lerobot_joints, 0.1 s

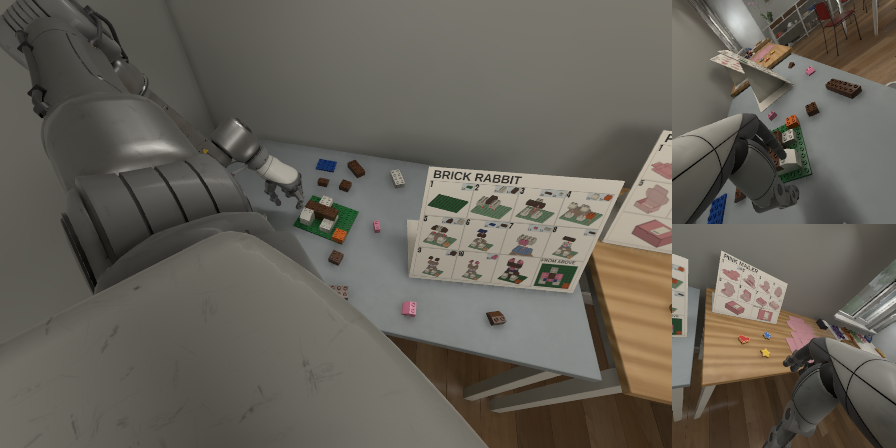R joints 23 46 -4 125 40 -100 34, 588 -381 355, 0 0 -100, 100 -2 0, 104, tips 9 -10 133, 25 112 135, 7 113 135, -11 113 131. L joints -20 94 -48 95 8 27 40, 296 583 85, 0 0 -100, -71 71 0, 25, tips 14 -22 134, 16 -80 136, 7 -47 80, -11 -44 71. Torso joints 829. Base. Head 55 55. Camera 95 61 766, 33 47 -82, 82 -57 0
{"right_j1.pos": 23.0, "right_j2.pos": 46.4, "right_j3.pos": -3.5, "right_j4.pos": 125.5, "right_j5.pos": 40.4, "right_j6.pos": -99.9, "right_j7.pos": 33.8, "right_grip.pos": 100, "right_thumb_x.pos": 8.7, "right_thumb_y.pos": -10.2, "right_thumb_z.pos": 133.0, "right_index_x.pos": 24.9, "right_index_y.pos": 112.3, "right_index_z.pos": 134.9, "right_middle_x.pos": 6.5, "right_middle_y.pos": 112.7, "right_middle_z.pos": 135.3, "right_ring_x.pos": -11.4, "right_ring_y.pos": 113.1, "right_ring_z.pos": 131.3, "left_j1.pos": -20.4, "left_j2.pos": 93.7, "left_j3.pos": -47.5, "left_j4.pos": 95.2, "left_j5.pos": 8.2, "left_j6.pos": 26.6, "left_j7.pos": 39.6, "left_grip.pos": 25, "left_thumb_x.pos": 13.8, "left_thumb_y.pos": -21.5, "left_thumb_z.pos": 133.9, "left_index_x.pos": 16.2, "left_index_y.pos": -79.9, "left_index_z.pos": 135.5, "left_middle_x.pos": 7.1, "left_middle_y.pos": -46.5, "left_middle_z.pos": 80.1, "left_ring_x.pos": -10.7, "left_ring_y.pos": -43.6, "left_ring_z.pos": 70.8, "t1.pos": 828.7, "forward.pos": 0.0, "left.pos": 0.0, "turn_left.pos": 0.0, "pan.pos": 54.9, "tilt.pos": 55.0}

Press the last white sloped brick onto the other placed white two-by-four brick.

{"right_j1.pos": 22.8, "right_j2.pos": 46.5, "right_j3.pos": -3.7, "right_j4.pos": 125.4, "right_j5.pos": 40.2, "right_j6.pos": -99.6, "right_j7.pos": 33.8, "right_grip.pos": 100, "right_thumb_x.pos": 8.7, "right_thumb_y.pos": -10.2, "right_thumb_z.pos": 133.0, "right_index_x.pos": 24.9, "right_index_y.pos": 112.2, "right_index_z.pos": 134.9, "right_middle_x.pos": 6.5, "right_middle_y.pos": 112.7, "right_middle_z.pos": 135.4, "right_ring_x.pos": -11.4, "right_ring_y.pos": 113.1, "right_ring_z.pos": 131.4, "left_j1.pos": -36.2, "left_j2.pos": 91.5, "left_j3.pos": -33.6, "left_j4.pos": 97.5, "left_j5.pos": 18.4, "left_j6.pos": 22.2, "left_j7.pos": 33.7, "left_grip.pos": 25, "left_thumb_x.pos": 13.5, "left_thumb_y.pos": -20.9, "left_thumb_z.pos": 134.0, "left_index_x.pos": 16.2, "left_index_y.pos": -79.9, "left_index_z.pos": 135.5, "left_middle_x.pos": 7.1, "left_middle_y.pos": -46.6, "left_middle_z.pos": 80.2, "left_ring_x.pos": -10.7, "left_ring_y.pos": -43.5, "left_ring_z.pos": 70.9, "t1.pos": 830.6, "forward.pos": 0.1, "left.pos": -0.1, "turn_left.pos": 0.0, "pan.pos": 54.9, "tilt.pos": 55.0}
